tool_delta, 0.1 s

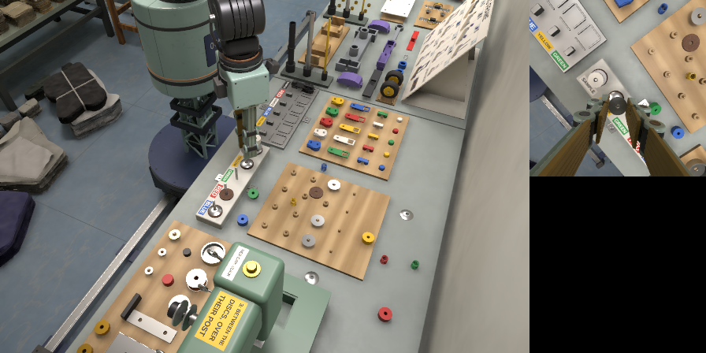R -45 710 708, 2 100 -1, 35 -1 -94, 30. Base. Camera 1590, 0 76 65, 100 0 0

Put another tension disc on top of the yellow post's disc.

R498497505502499500496 B500500500
